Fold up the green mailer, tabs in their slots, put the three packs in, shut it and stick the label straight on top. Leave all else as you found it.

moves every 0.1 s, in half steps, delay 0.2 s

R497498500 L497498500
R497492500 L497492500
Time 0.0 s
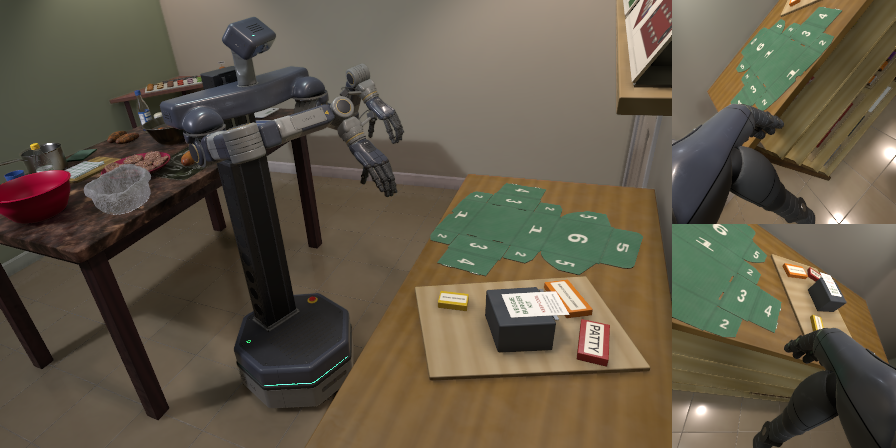C528 R517639565500600500568500427096t515488623i521606624m504606625r487607622l472604602e432589541 L528636660500600500432500573096t515512623i521394624m504394625r487393622l472396602e499642731

R497480500e500482500 L497480500e503480500
R497464500e500466500 L497464500e501464498
R497452500e500456500 L496452499e501454498
R496454502e500456500 L494452501e500454500
R497462500e500460500 L496462502e497464497
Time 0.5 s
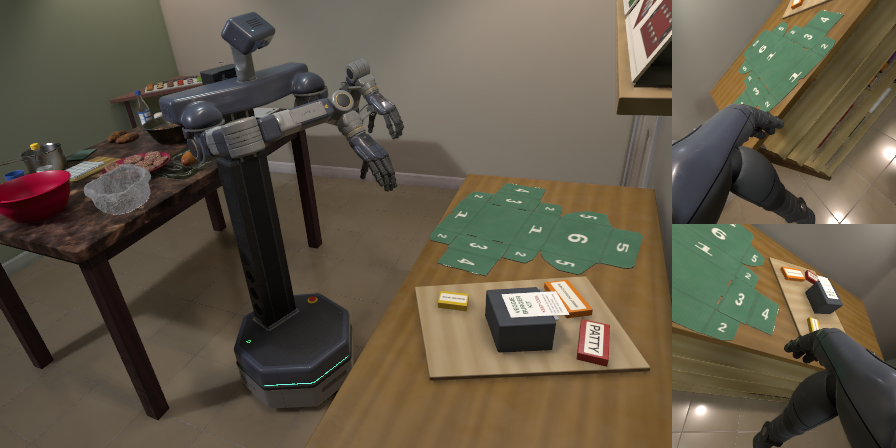C528 R517632565500600500568500427096t515488623i521606624m504606625r487607622l472604602e432583541 L528629660500600500432500573096t515512623i521394624m504394625r487393622l472396602e500635731

R497476500e501474498 L497478500e497480497
hold
hold
hold
hold
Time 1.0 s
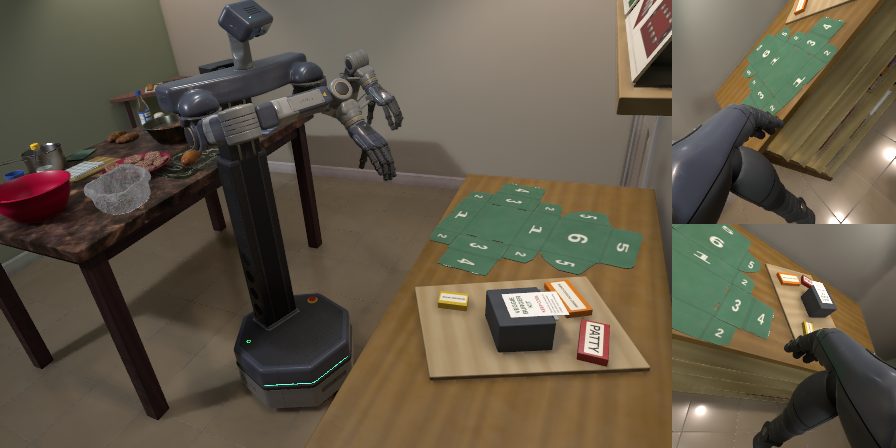C528 R517627565500600500568500427096t515488623i521606624m504606625r487607622l472604602e432577541 L528624660500600500432500573096t515512623i521394624m504394625r487393622l472396602e499630731

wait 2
L497502503500498500500
L499512507500496503500
L500520513502496507500
L499528517504494508500e475514505
L498538522504492511500e465518505
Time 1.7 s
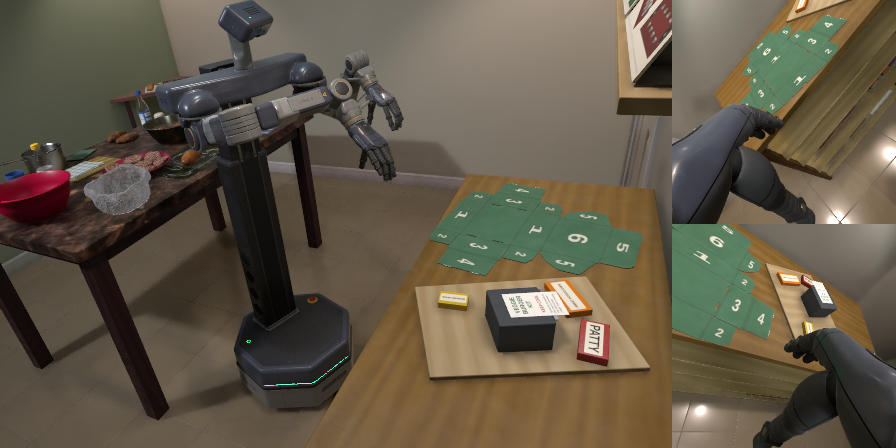C528 R517627565500600500568500427096t515488623i521606624m504606625r487607622l472604602e432577541 L529626662498600500431498572096t515512623i521394624m504394625r487393622l472396602e497632731

L495548525503490513500e456526500
L491556526504488514500e450532498
L486562527504488517500e447534495
L481566526503490518500e441536490
L477572522503490518500e437538485
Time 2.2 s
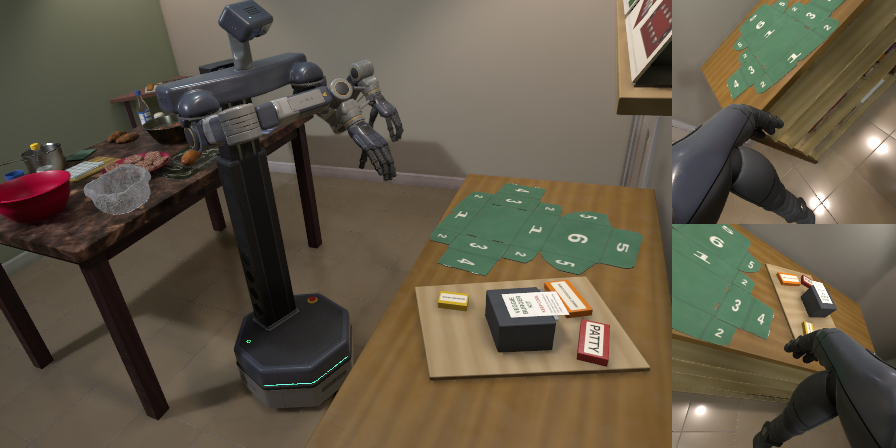C528 R517627565500600500568500427096t515488623i521606624m504606625r487607622l472604602e432577541 L528639668486599503425487565096t515512623i521394624m504394625r487393622l472396602e484639731

L470576517503490518500
L466576511502492520500
L460574501499496520500
L458572491497498516500
L458568481496500515500e442542445
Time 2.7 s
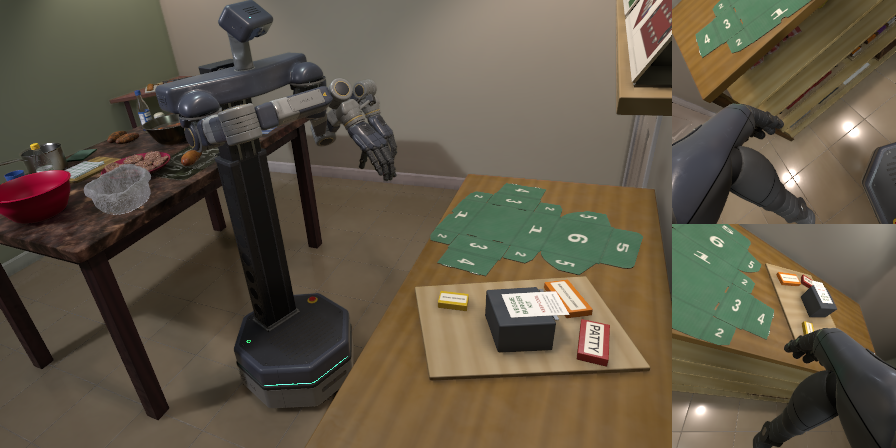C528 R517627565500600500568500427096t515488623i521606624m504606625r487607622l472604602e432577541 L519662672465594502425470559096t515512623i521394624m504394625r487393622l472396602e466650724

L460562470495502512500e451544437
L466554459494504508500e458540432
L472544452493506505500e467536429
L480534445493508502500e478534425
R497500500 L491524441491510498500e487532425
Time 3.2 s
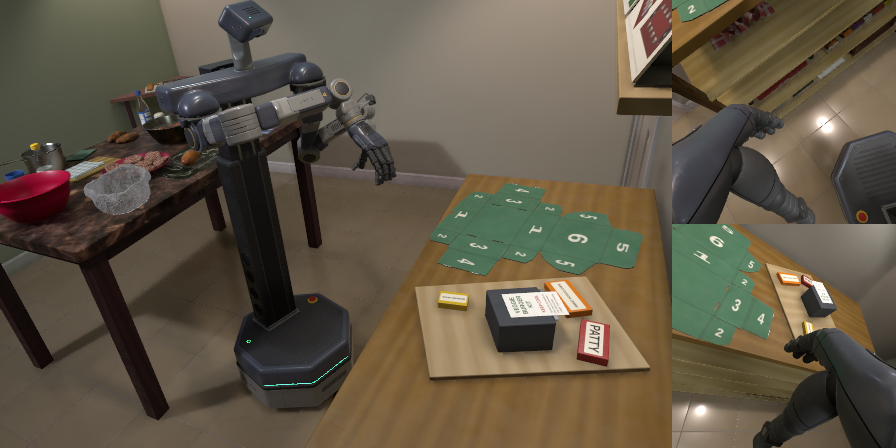C528 R517627565500600500568500427096t515488623i521606624m504606625r487607622l472604602e432577541 L509678663456590499429466562096t515512623i521394624m504394625r487393622l472396602e453661707

L501514439492510494500e497528425
L510506441493510489500e506524427
L519498446494510485500e513522430
L528490450497510482500e521518437
L533484457498510480500e528514443
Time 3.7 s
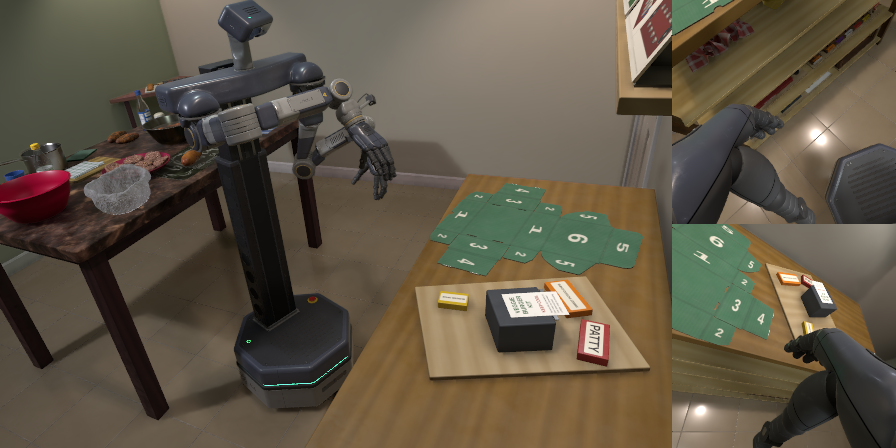C528 R517627565500600500568500427096t515488623i521606624m504606625r487607622l472604602e432577541 L511682647462592497433475570096t515512623i521394624m504394625r487393622l472396602e452669687

L536480462501510480500e531510450
L538476469501508480500e534508455
L537474476502506478500
L537476484504506480500
L534476487504506483500
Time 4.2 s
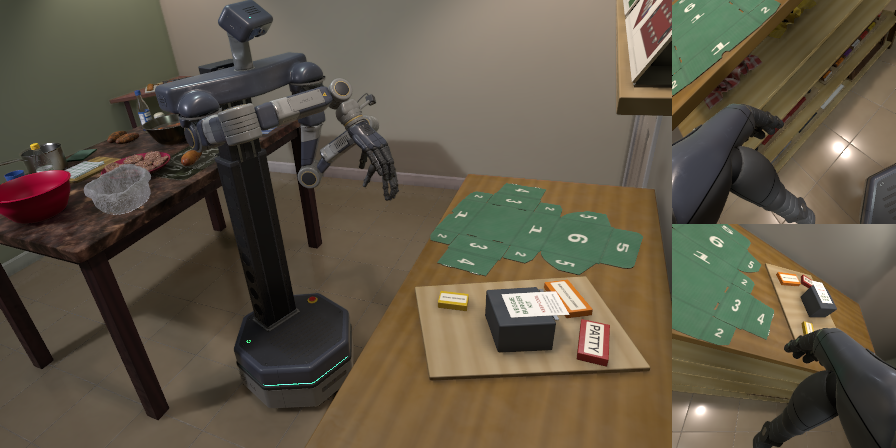C528 R517627565500600500568500427096t515488623i521606624m504606625r487607622l472604602e432577541 L522677638480598500436487576096t515512623i521394624m504394625r487393622l472396602e460671674

L530476491505504484500
L525480495504502485500e526500487
L518484497503502490500e521500496
L513488500504500493500
L507492498
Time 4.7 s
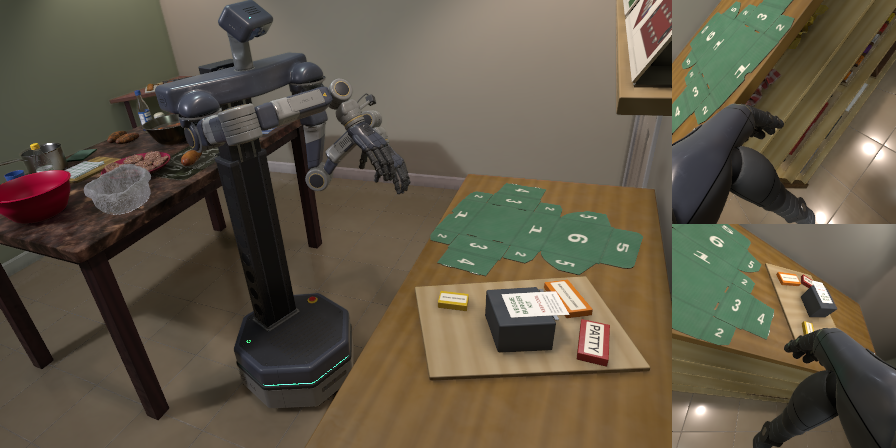C528 R517627565500600500568500427096t515488623i521606624m504606625r487607622l472604602e432577541 L530672635493600504437492577096t515512623i521394624m504394625r487393622l472396602e468672669

L501496498500502497500
hold
hold
hold
hold
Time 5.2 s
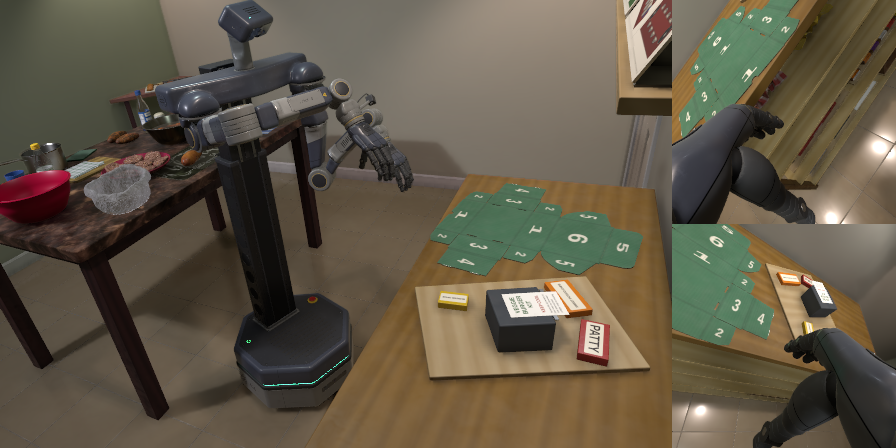C528 R517627565500600500568500427096t515488623i521606624m504606625r487607622l472604602e432577541 L532671635496600505438493578096t515512623i521394624m504394625r487393622l472396602e469672669

hold
L494498501
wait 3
B502501502
B509504508
B519509517
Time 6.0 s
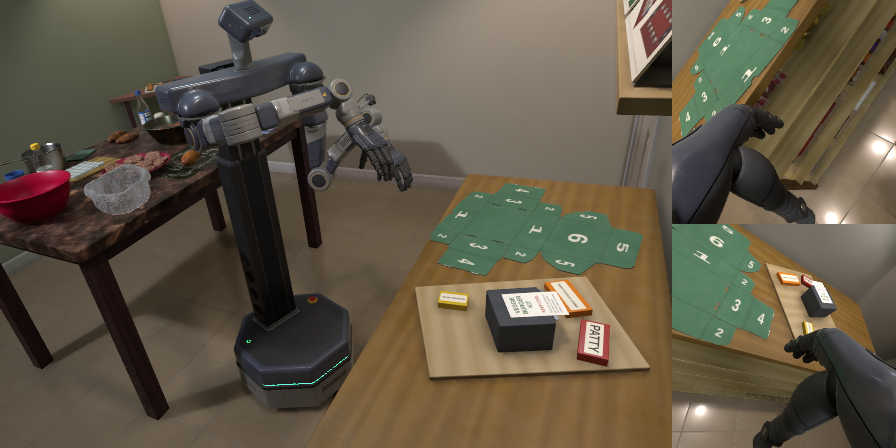C528 R517627565500600500568500427096t515488623i521606624m504606625r487607622l472604602e432577541 L532670635496600505438493578096t515512623i521394624m504394625r487393622l472396602e469672669

B530514527
B539519536
B546523542
B550526546
B552527549
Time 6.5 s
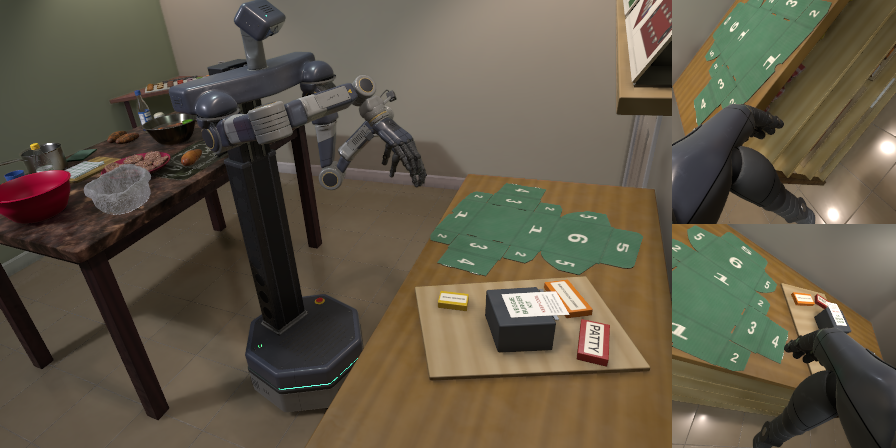C528 R548627571500600500577500436096t515488623i521606624m504606625r487607622l472604602e462577537 L554670642495600505428493569096t515512623i521394624m504394625r487393622l472396602e484672668

B552527550
L496498505 B550525548
B547523543
B541520537
B533517530
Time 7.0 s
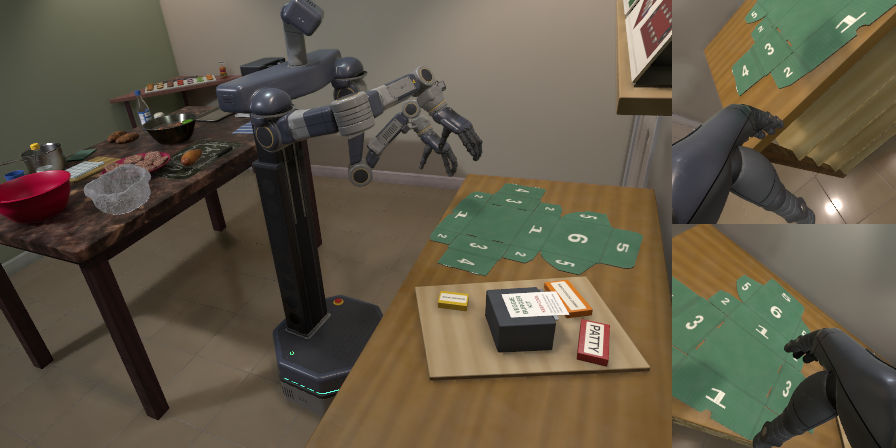C528 R589627587500600500587500450096t515488623i521606624m504606625r487607622l472604602e511577538 L582671658494600504417493556096t515512623i521394624m504394625r487393622l472396602e509672671

B523512522
B513506513
hold
hold
hold
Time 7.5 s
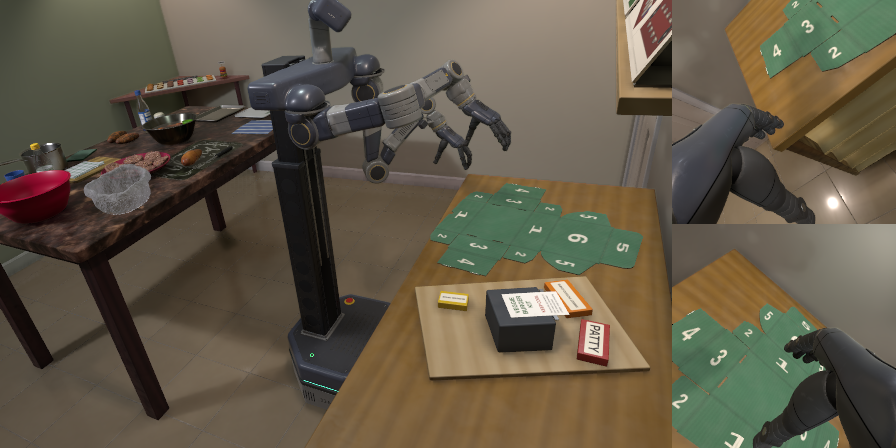C528 R601627593500600500590500456096t515488623i521606624m504606625r487607622l472604602e530576541 L590670665494600503414493551096t515512623i521394624m504394625r487393622l472396602e519672673

hold
hold
hold
hold
hold
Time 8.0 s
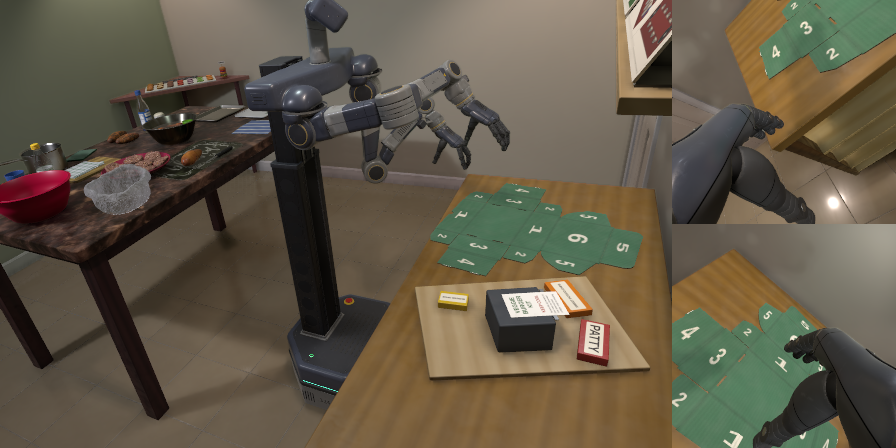C528 R601627593500600500590500456096t515488623i521606624m504606625r487607622l472604602e530577541 L590671664494600503414493551096t515512623i521394624m504394625r487393622l472396602e519672673

R485518465500502500500t500503501i500497501m500497500r500497500l500498501 L524496473500502500500t500497501i500503501m500503500r500503500l500502501
R477538427502502501500t500505502m500499500r500496500l500497502 L553496448500504500500t500495501m500501500r500505500l500503502
R475548410503504503500t500519504i500490503m500495501e452520435 L565496437500506500500t500481504i500510503m500505501r500504500
R474548412t500505501i500496501m500497500 L563496435501506498500t500493501i500505501m500503500
R472546415500504503500t500497499i500501500 L561494439500506497500t500503500i500499500
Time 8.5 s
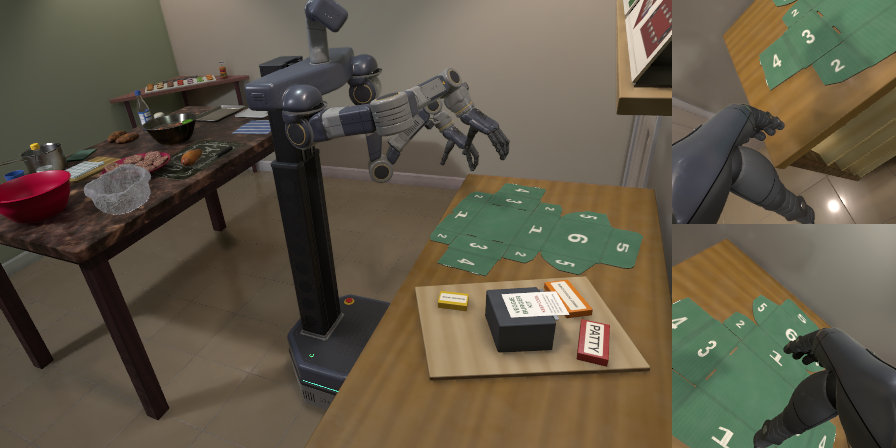C528 R598634581499600501589501454093t515495625i521602626m504604625r488603622l472602604e524580531 L599670655493600504416493553093t515505625i521398626m504396625r488398622l472398604e528671671

R472544418i500504499 L561494441498504499500
R472544418500502503500e446524453 L561496441498504499500i500495499
R473546416502504501500e443518459 L562496440500506497500
R474546414502504501500e447524464 L562496440501506498500
R473546416e449528468 L562494440500506500500
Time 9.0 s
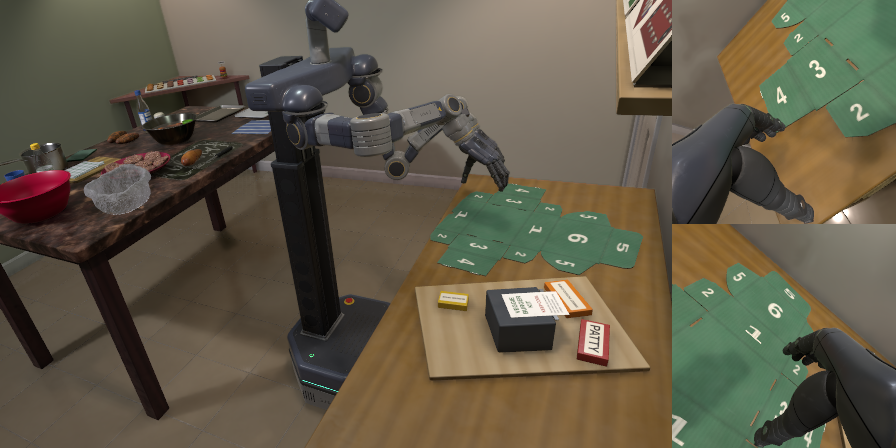C528 R590648555497600502587504451095t515492624i521602626m504602625r488603622l472601604e509586518 L619669637494600504419493558094t515508624i521399626m504399625r488398622l472399604e543666665

R475544417500504503500e450524472 L562494440498506499500
R473546419e448526475 L561498441
R475546417500504500500e450524479 L561496441500504497500
R473544416502504501500e450522482 L562496440500506497500
R473544416e456526484 L564494441498506499500
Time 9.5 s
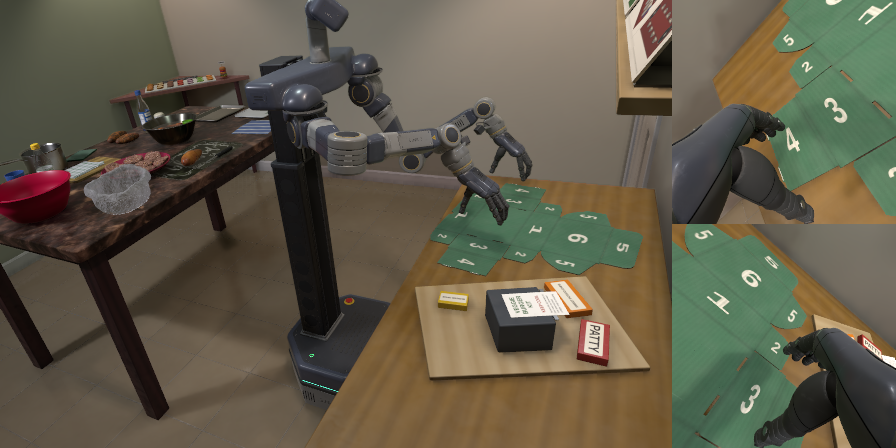C528 R584659535496600503586505449095t515492624i521602626m504602625r488603622l472601604e494593510 L634669622494600505421492561095t515508624i521399626m504399625r488398622l472399604e557657657

R475542423500504503500e463522488 L559496447498504499500
R484526453 L535496467
hold
R499496502498500499500
R499496504 L498500506
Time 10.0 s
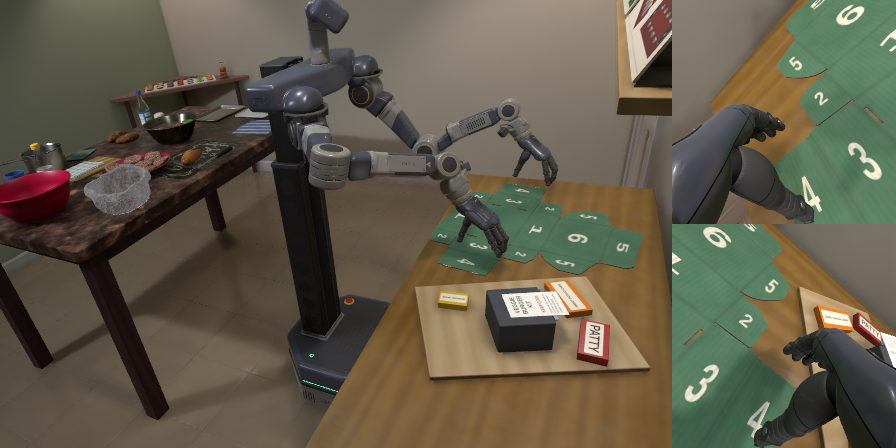C528 R579668519494600504584507447095t515492624i521602626m504602625r487603622l472601604e486597508 L646668610494600505423493564095t515508624i521399626m504399625r488398622l472399604e566649652

hold
L499500502500502500500
hold
R497498503
hold
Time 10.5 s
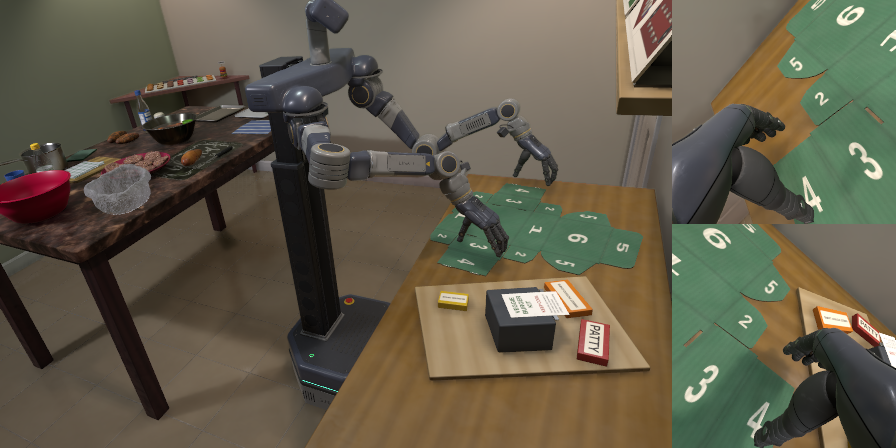C528 R579668519494600503584507447095t515492624i521602626m504602625r487603622l472601604e486597508 L646668611495600505424493565095t515508624i521399626m504399625r488398622l472399604e566649652

hold
hold
hold
R500498503e494542501
Re489580504
Re491592511
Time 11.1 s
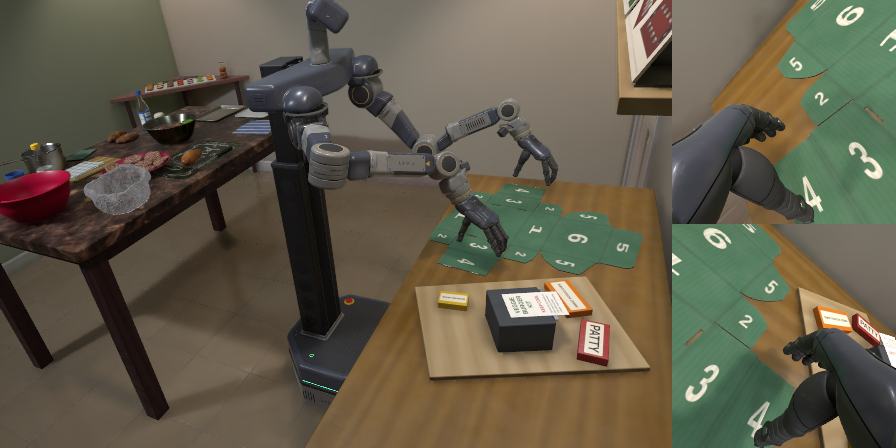C528 R579668519494600503585507447095t515492624i521602626m504602625r487603622l472601604e485600508 L646668611495600505424493565095t515508624i521399626m504399625r488398622l472399604e566649652

Re496590517
Re497588523
Re502584530
Re508580535
Re511578540
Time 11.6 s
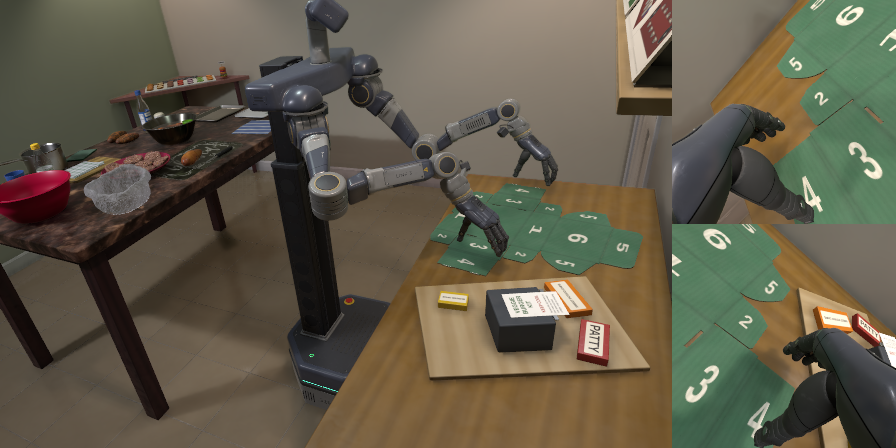C528 R579668519494600504584507447095t515492624i521602626m504602625r487603622l472601604e483624513 L646668611495600505424493565095t515508624i521399626m504399625r488398622l472399604e566648652

Re514572545
Re518566548
R499498502e521560551
Re524554553
Re525546554
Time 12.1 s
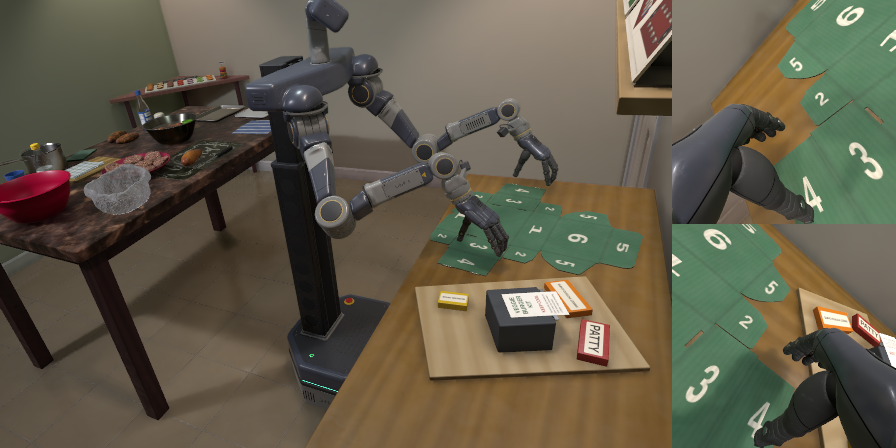C528 R579668519494600504584507447095t515492624i521602626m504602625r487603622l472601604e487644525 L646668611495600505424493565095t515508624i521399626m504399625r488398622l472399604e566649652

Re525542554
Re527536553
Re527530553
Re528524551 L499498502
Re528520551
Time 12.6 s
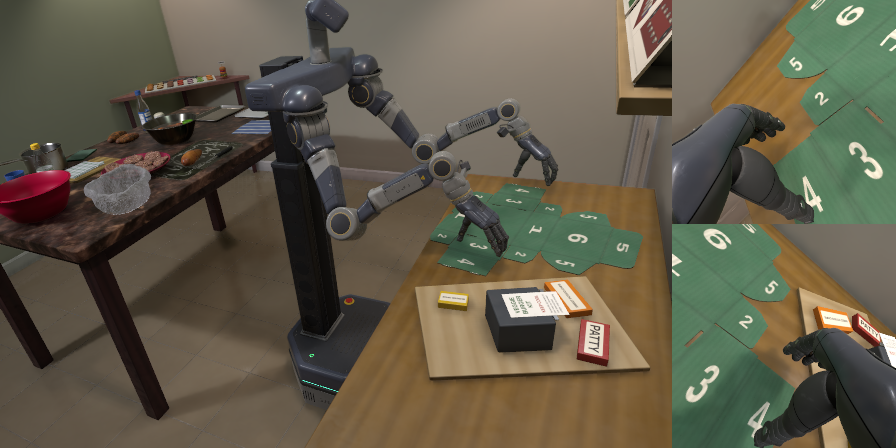C528 R579668519494600504584507447095t515492624i521602626m504602625r487603622l472601604e493655540 L646668611495600505424493565095t515508624i521399626m504399625r488398622l472399604e566648652

Re524516543
hold
hold
hold
hold
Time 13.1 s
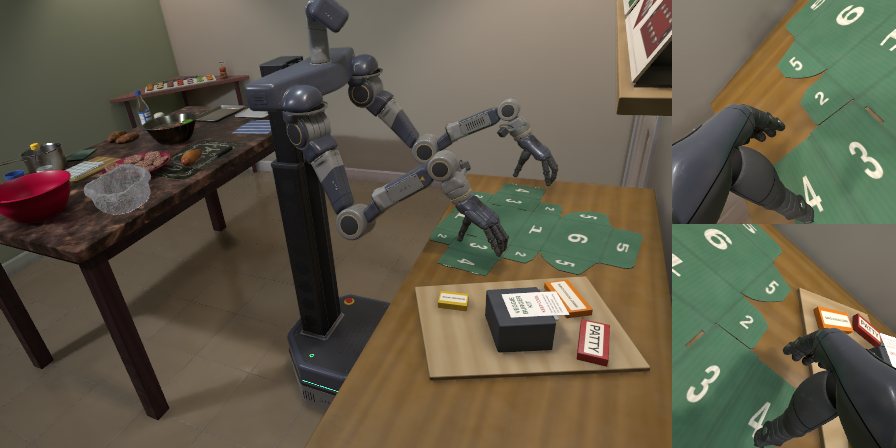C528 R579668519494600503584507447095t515492624i521602626m504602625r487603622l472601604e498658548 L646668611495600505424493565095t515508624i521399626m504399625r488398622l472399604e566648652

hold
R502532501 L502532501498498499500
R506564499 L503564500
R503562500501498498500 L502562501
R500538500 L499538502
R495516503 L489518507
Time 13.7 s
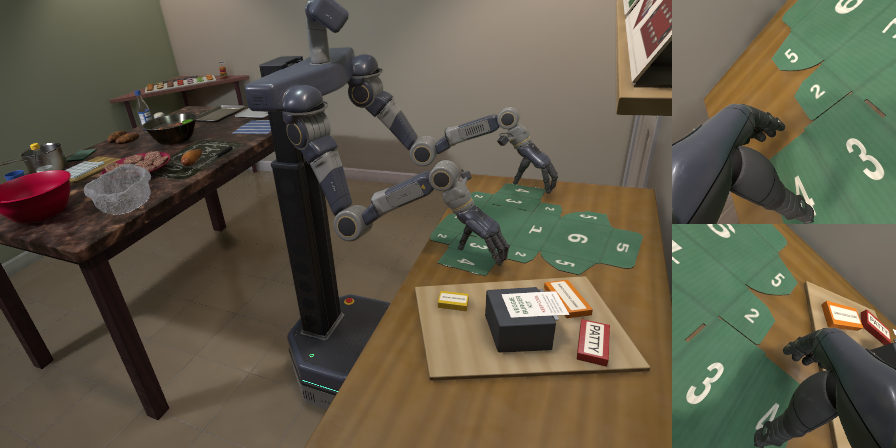C528 R580679519495600504585507448095t515492624i521602626m504602625r487603622l472601604e495661551 L647679611495600504423494564095t515508624i521399626m504399625r488398622l472399604e563651653

R489504507 L479504513
R488504508 L465502523502496501500
R490502510 L456502531502492501500
R485502511500496503500m500497501 L449502533500490503500
R480502515500492503500 L447502534500488503500m500502501
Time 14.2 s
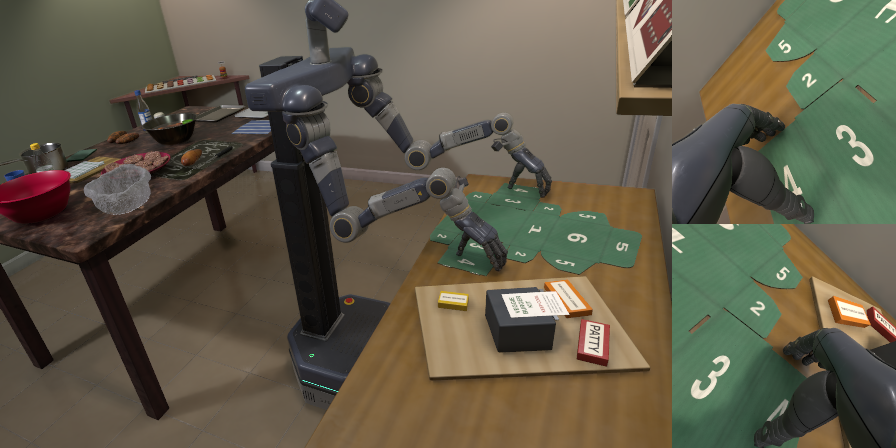C528 R579680520496600503585505448096t515492624i521602626m504604625r487603622l472601604e492662553 L640680616496600504421495561096t515508624i521398625m504397625r488398622l472399604e557657656

R478502518502488501500m500496501 L445502535502490501500
R476502519502484501500 L445502535502490501500m500503501
R475502521502484501500m500495501 L447502537500488503500
R478502521502486501500 L451502535502490504500m500504500
R486502514503490503500 L468502523502494504500
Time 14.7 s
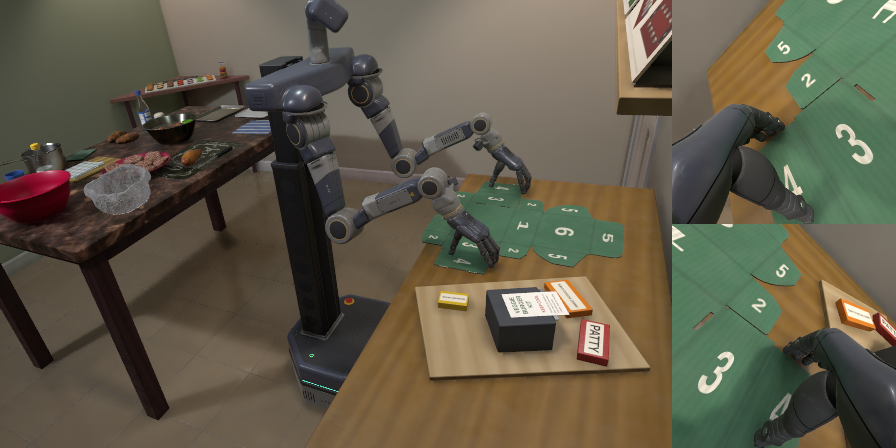C528 R574679524496600502590505457096t515492624i521602625m504603625r487603622l472601604e488665556 L627680624496600503416495553096t515508624i521398625m504397625r488398622l472399604e545664661

R492502506m501497500 L485502509
Rm501497500
R497504503500500503500
hold
hold
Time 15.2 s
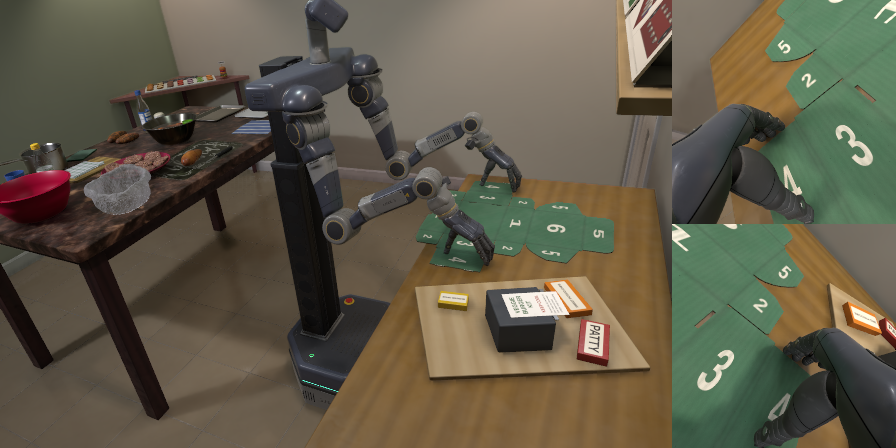C528 R572679525495600502592505461095t515492624i521602625m504601625r487603622l472601604e487665556 L624680626495600503414494551095t515508624i521398625m504399625r488398622l472399604e542666662

R499472504t500506500i500498500m500494500r500496500l500497502 L498468499t500498500i500503500m500503501r500502500l500502501
R499444504t500513500i500490500m500487500r500488500l501491504 L498440493502502501500t500492502i500504501r500506500l500505502
R497442513501494496500t500513500i500489500m500488500r500488500l501491504 L497444487498510499500t500491502i500504501m500503500r500502500l500501501
R490462525502490491500t500512500i500490499m500488500r500488500l500492503 L493472484497522500500t500491502i500503501
R482478537500484487500t500513500i500490499m500488500r500488500l500491502 L490488484497530500500t500499500i500501500m500500499
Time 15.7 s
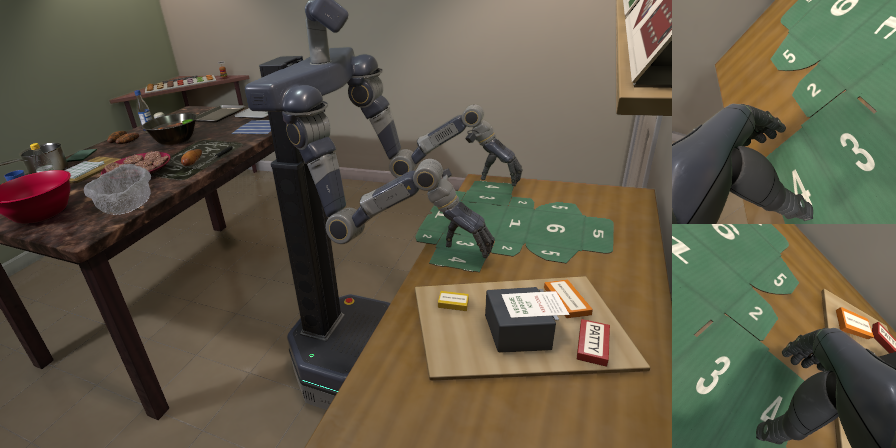C528 R572671527496600503593505463073t515503624i521593626m504590625r488593622l473594607e490663553 L623671625495600503416494554085t515502626i521402626m504402626r488402622l472402606e547664660

R477486543501480483500t500514500i500489500m500488500r500488500l500487501 L491494485498534499500t500492501i500504501m500502500
R477494551502476481500t500512500i500487500m500488500r500488500l500487500 L491496485498536499500t500484501i500508501m500504501
R475496552501476480500t500510500i500487500m500493500r500488500l500489500 L488498483498536499500t500507498i500497499m500498500
R475496552501478480500t500502500i500490500m500495500r500495500l500496500 L488502480497536500500t500513497
R475496552502478481500t500502500i500495500m500497500r500495500l500496500 L488502480497536500500
